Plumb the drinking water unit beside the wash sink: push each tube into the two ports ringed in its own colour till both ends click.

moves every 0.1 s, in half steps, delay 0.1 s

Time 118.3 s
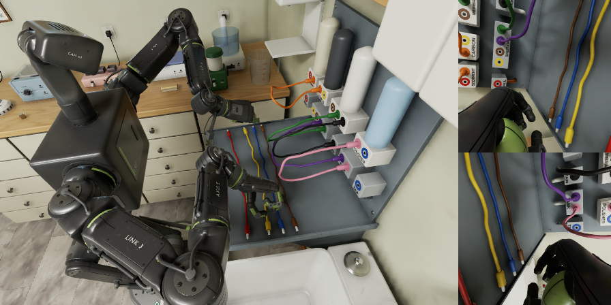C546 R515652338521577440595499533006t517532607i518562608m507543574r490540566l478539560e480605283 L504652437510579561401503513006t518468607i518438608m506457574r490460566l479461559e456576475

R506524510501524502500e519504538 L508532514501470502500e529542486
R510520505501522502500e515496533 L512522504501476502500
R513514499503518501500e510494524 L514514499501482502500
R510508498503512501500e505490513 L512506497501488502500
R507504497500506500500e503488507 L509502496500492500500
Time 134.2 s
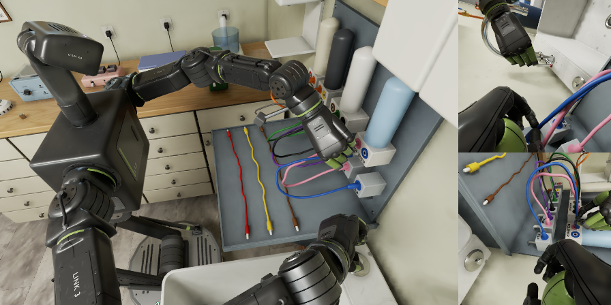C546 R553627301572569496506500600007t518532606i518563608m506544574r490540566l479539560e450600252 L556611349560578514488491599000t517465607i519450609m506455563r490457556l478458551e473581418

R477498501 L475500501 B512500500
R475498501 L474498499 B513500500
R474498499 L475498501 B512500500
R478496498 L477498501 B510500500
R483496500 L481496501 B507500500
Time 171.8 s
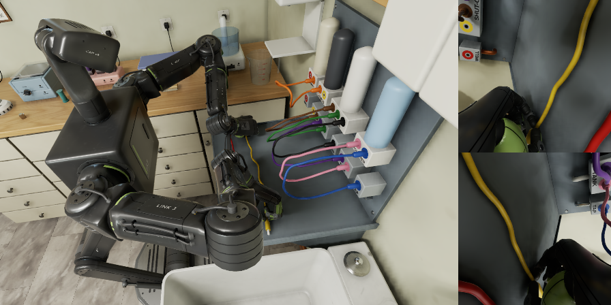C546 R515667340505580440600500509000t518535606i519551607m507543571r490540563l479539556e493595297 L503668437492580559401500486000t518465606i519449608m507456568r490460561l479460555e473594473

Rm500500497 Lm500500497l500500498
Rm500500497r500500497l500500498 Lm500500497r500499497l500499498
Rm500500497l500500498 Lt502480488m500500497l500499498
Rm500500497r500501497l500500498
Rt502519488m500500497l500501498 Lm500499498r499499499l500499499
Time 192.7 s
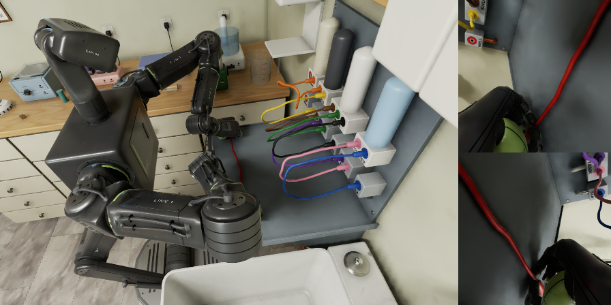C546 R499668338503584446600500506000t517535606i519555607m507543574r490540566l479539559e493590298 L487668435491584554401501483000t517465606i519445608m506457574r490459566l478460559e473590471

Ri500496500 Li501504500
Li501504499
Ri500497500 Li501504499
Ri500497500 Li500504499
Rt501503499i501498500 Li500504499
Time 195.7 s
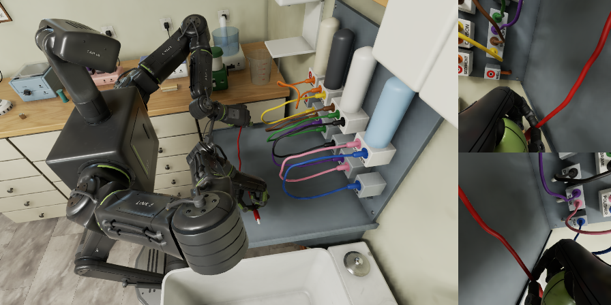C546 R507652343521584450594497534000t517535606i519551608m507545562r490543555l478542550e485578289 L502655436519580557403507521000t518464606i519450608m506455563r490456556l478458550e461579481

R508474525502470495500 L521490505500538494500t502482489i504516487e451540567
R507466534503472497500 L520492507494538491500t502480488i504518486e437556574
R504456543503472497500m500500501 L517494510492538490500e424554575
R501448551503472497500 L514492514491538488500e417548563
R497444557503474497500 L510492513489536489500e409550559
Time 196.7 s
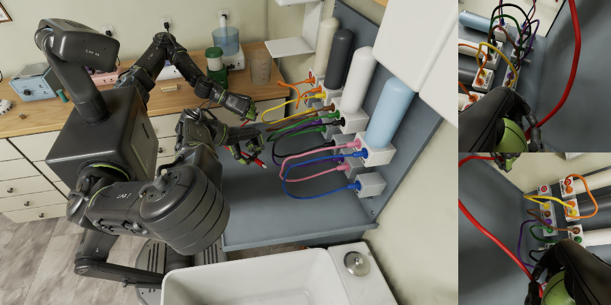C546 R508626372548583471564490576000t517535607i519551608m507545563r490543556l478542551e479564293 L510652442561577516441531574000t518464606i519449608m506455563r490456556l478458550e420601509

R491436570503472497500e493474526 L485492512482534488500
R499438574503472497500i502490494 L485494510480532487500
R507440579503468497500i502491495 L491492510477530485500t502482489i504517487
R516450578502466495500t501512494i502490494 L506490509473526487500t501485491i503514489m500499499
R523460575504464494500t502514493i503488492 L524486506470522488500t500490494i502510493r500500499l500499500
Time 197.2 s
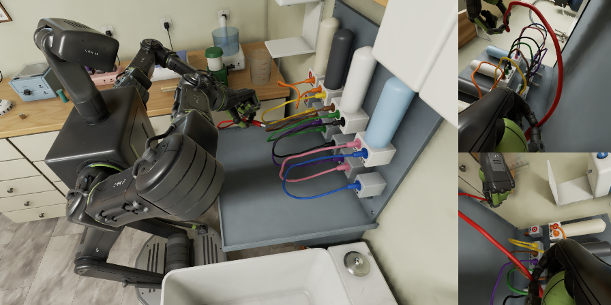C546 R509610394556582487539487591000t517535607i519551608m507545563r490543556l478542551e480560301 L509650445571568483468553579000t518464606i519449608m506455563r490456556l478458550e408606511

R530468570504464494500t502516491i503486490e516512524 L536484505468520489500t500490495i502510494
R533472562505464496500t502518490i503484489e515514522 L544480502466518490500
R536478554503466497500t503520488i504483487 L549478498464516491500l501500500
R537480550502468495500t503520487i504482486 L551478497465516492500m500500501r500500501
R543484550502472495500 L558476494465516492500i502510493
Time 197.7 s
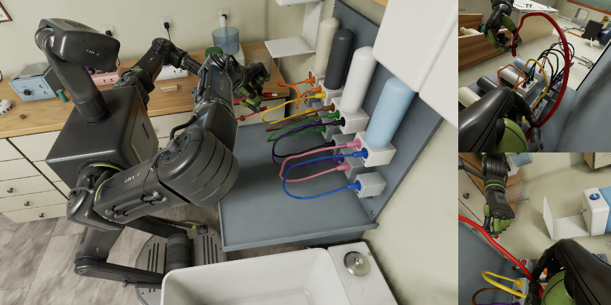C546 R518603412560580508507485599000t517536607i519551608m507545563r490543556l478542551e485565308 L522645445571551452486578561000t518464607i519449608m506454562r490457555l478458550e423606509

R550486549502474495500t503520487 L566474493465514492500
R562490542503478497500 L572474491470512495500t501489494
R571496532503484497500 L573476489475508497500i502511492
R566498519 L564480488481506497500t501490495i502510493
R554500507501496497500e513522527 L548484490488502498500t501488494i502511492
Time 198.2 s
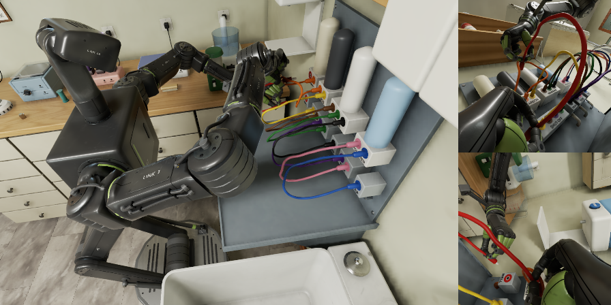C546 R535602424559578519490483598000t517536607i519551608m507545563r490543556l478542551e491574317 L541639443567532433496592540000t518464607i520449608m506454563r490457556l478458550e445610500

R539498500 L529486493494500500500
R525498497t503519488i504483487 L517490493t501490495i502510494
R512500497t502515491i503486490m500500499l500500499 L509494494i502510493
Rt501511495i502490494r500501499l500501499 L503498497500498500500
Rt501510495r500501500 L499498498
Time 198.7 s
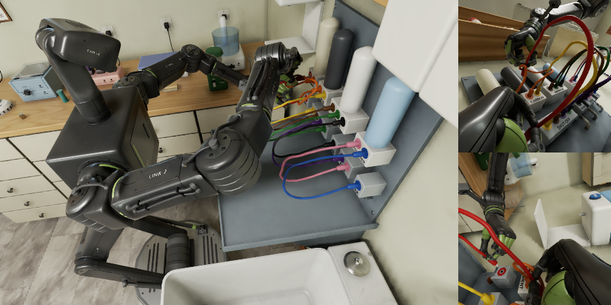C546 R542602424559578520489483598000t517535607i519551608m507545562r490543555l478542550e493577319 L546637442567530432495593537000t518464607i519449608m506454563r490457556l478458550e450611497

hold
Rl500500501
hold
hold
R499498496m500500501 L497496497
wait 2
L504496494
L512494491
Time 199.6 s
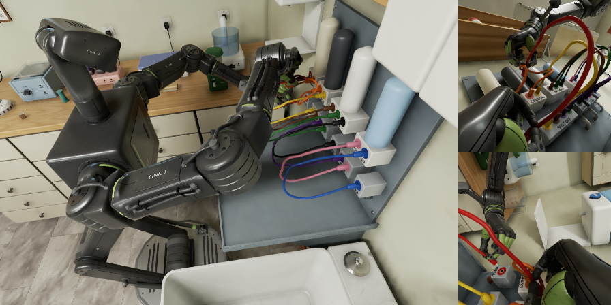C546 R542602424560578520489483598000t517535607i519551608m507545563r490544556l478543551e493577319 L546637442567530433495593537000t518464607i519449608m506454563r490457556l478458550e450611497

L514494492
L512494493
hold
hold
L497498499
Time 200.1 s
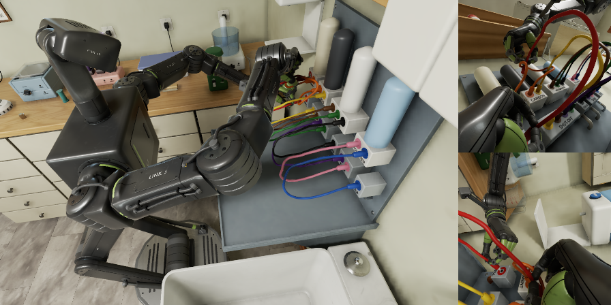C546 R542602424559578520489483598000t517535607i519551608m507545563r490544556l478543551e493577319 L549636441567530433495593537000t518464607i519449608m506454563r490457556l478458550e452611496

hold
hold
L503498497
L507498495
L512498497
L514498499
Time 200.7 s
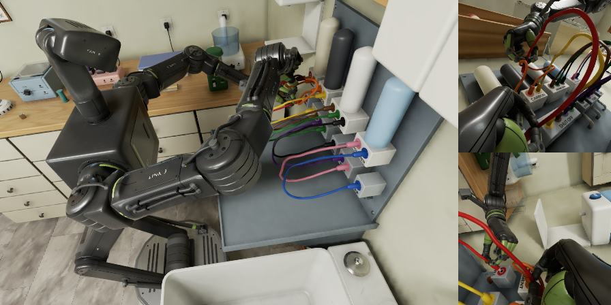C546 R542602424560578520489483598000t517535607i519551608m507545563r490544556l478543551e492577319 L551636441567530433495593537000t518464607i519449608m506454563r490457556l478458550e454612495

L510498498
L504496500
L504494505t501488494i503511492
L505490507t501486493i503513491
L506488509t501484491i503515489
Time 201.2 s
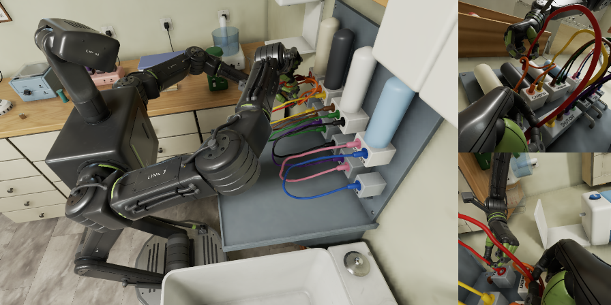C546 R542602424560578520489483598000t517535607i519551608m507545563r490544556l478543551e493577319 L552636441567530432496593537000t518464607i519449608m506454563r490457556l478458550e455612494

L506486509t502483490i504516488e506492498
L507488506500492496500t502481488i504517486e498492501
L510492503502484493500t502480487i504518485
L513496501502482493500i504518486
L515498500500484494500t502480488
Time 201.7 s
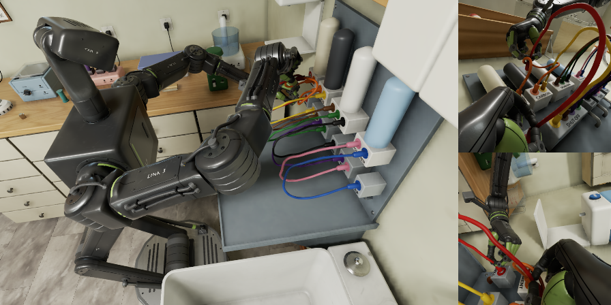C546 R542602424560578520489483598000t517535607i519551608m507545563r490544556l478543551e493576319 L553634442572529437496593537000t518464606i520450607m506454563r490457556l478458550e453611495

L525496503500488494500
L537496507
L545498510
L550498513
L549498515t501480490
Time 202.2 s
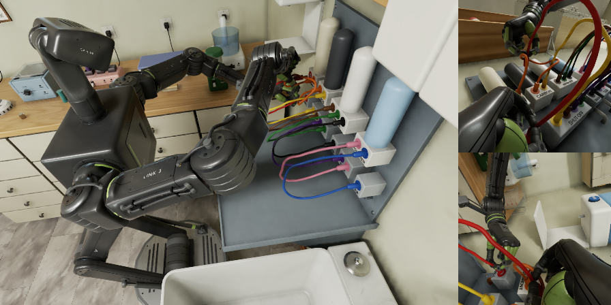C546 R540601424560577520489483598000t517535607i519551608m507545563r490544556l478543551e493577320 L553634441576526440497593537000t519465604i520450606m506454563r490457556l478458550e455614493

R515506500 L513506501501500502500 B500500500
hold
hold
Li503517489
L514498503t501484493i503514491m500501500l500501501
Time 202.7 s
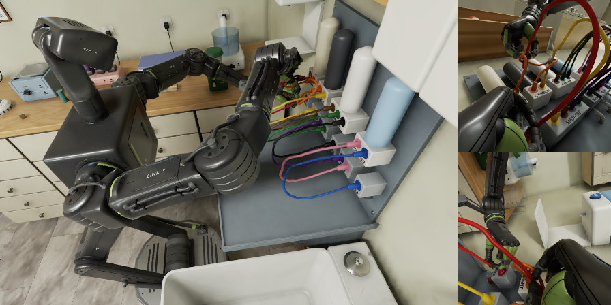C546 R542602424559578520489483598000t517535607i519551608m507545563r490544556l478543551e493576319 L554635441575526439497593537000t519464605i520450606m506454563r490457556l478458550e454613494

Lt500486494i502512493m500501501r500501501
Lt500489496i502509495m500501502r500501502l501501502
Lt500492498i501507497m500501503r500501502l501501502
L515498505t500495500i501505499m500501504r500501503l501501503
L514496508m500501504r500501503l500501503
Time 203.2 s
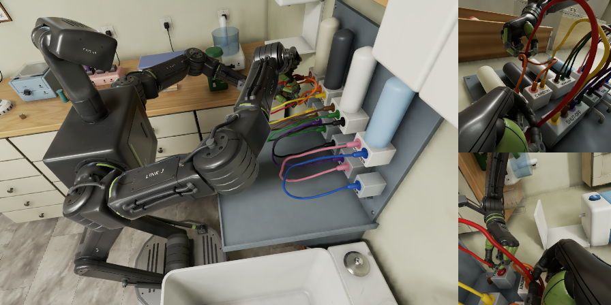C546 R541602424560578520489483598000t517535607i519551608m507545563r490544556l478543551e493576319 L553635441575526439497593537000t519465605i521450607m506456567r490458559l479460553e454613494

L513494510500498500500t499494499i500506498m500500503r500501503
L513492512t500493498i500506497
L514492514t500492498i501507497
Lt500492497i501507496
Lt500491497
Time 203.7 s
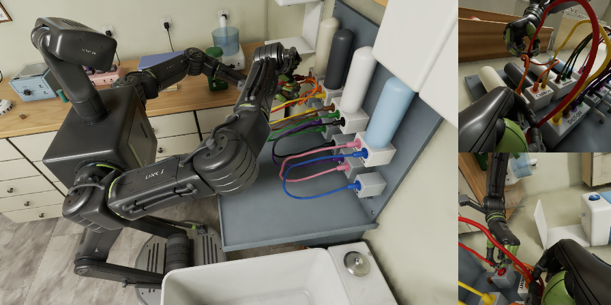C546 R541602424560578520489483598000t517535607i519551608m507545563r490544556l478543551e493576319 L553635442575526439497593536000t519465606i521450607m506456569r490459561l478460555e454613494

L514496508i501508495r500500499
Lt500490496i500509495m500500499
Lt500489496
Li500510494l501500499
Lt500488495i502510494m500500499r500500499
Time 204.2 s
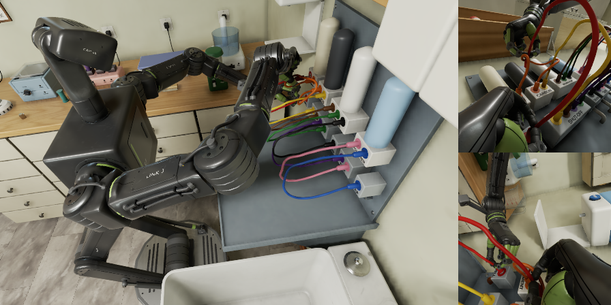C546 R541602424560578520489483598000t517535607i519551608m507545563r490544556l478543551e493576319 L553635442575526439497593536000t518465605i520450607m507456568r490459560l479460555e454613494

Lt500492497i501507496
L516496509t499495499i500505498m500500501r499500500
L521496509i500505498r500500501l500500501
L524496508t499494499m500500502r500500502
L529496508
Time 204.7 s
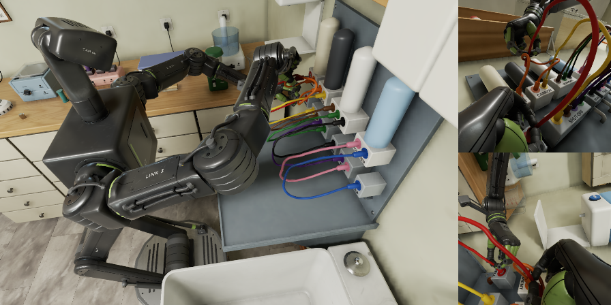C546 R541601424560578520489483598000t517535607i519551608m507545563r490544556l478543551e493576320 L554635442575526439497593536000t518465605i520450607m507456569r490459561l479460555e454613494

L532496509l500500501
Lt500494499m500500501
L521498511
L513498510
L503498507
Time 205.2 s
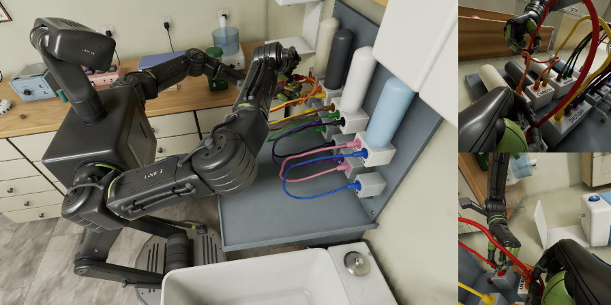C546 R541601424560578520489483598000t517535607i519551608m507545563r490544556l478543551e493576319 L555635442575526439497593536000t518465605i520449607m507456570r490459562l478460556e455614493

L496498506
L491496506r500500501l501500501
L493496503
Lt500494497i501507496
Lt500493497r500500499l500500499
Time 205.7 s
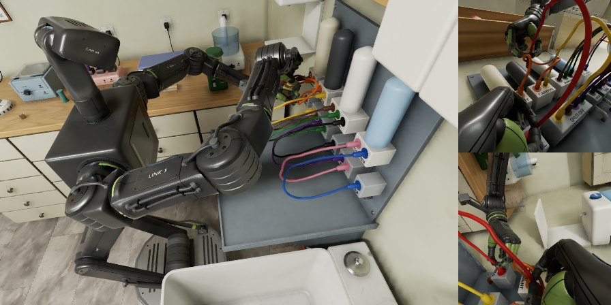C546 R542602424559578520489483598000t517535607i519551608m507545563r490544556l478543551e493576319 L554635443575527440496593536000t518464607i519449608m507456570r490459563l479460557e453613495

Li502508495m500500499
Lt501492496m500500497r500500497l500500498
Lt501491495i502509494l500499498
Lt501490495m500500497r500500497l500499498
Li502510494m500500497r500499497l500499498
Ll500499498
Li502510493m500499498r499499498l500499498
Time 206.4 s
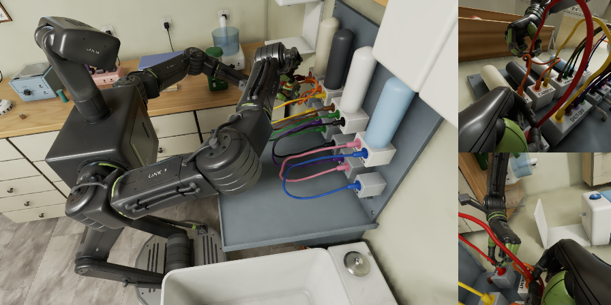C546 R542602424559578520489483598000t517535607i519551608m507545563r490544556l478543551e492576319 L554635443575526440496593537000t518465607i519450608m507456564r490458557l478458552e452613495

Lm500499498r499499498
Ll500500499
L495498498t500492496i501506495m500500501r500500501l500501501
L494498496t500498498i500497498m500501506r501503503l500500503
L494498496t500503499i499490499m500501509r500502506l501502507
L492496497t500504500i499489500m500501505l501501504
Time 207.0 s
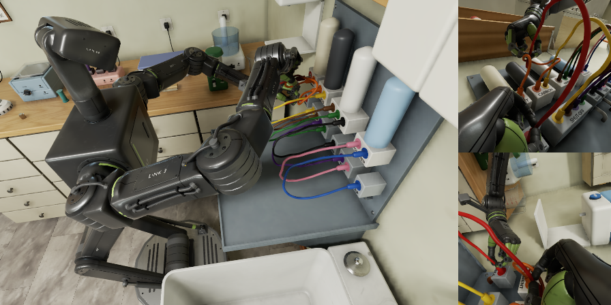C546 R542602424559578520489483598000t517535607i519551608m507545563r490544556l478543551e492576319 L553635443575526440496593537000t517465606i519445607m507456569r490460560l478459555e452613496

R492498497 L487494501t501504500i499491500m500500502
R485498495 L483490505t500502500i499496500m499500503r500500502l500500502
R469498493 L473488513r500500502
R452496493 L462488524i500501500r500500502e471486520
R441494493 L463500536r500500502
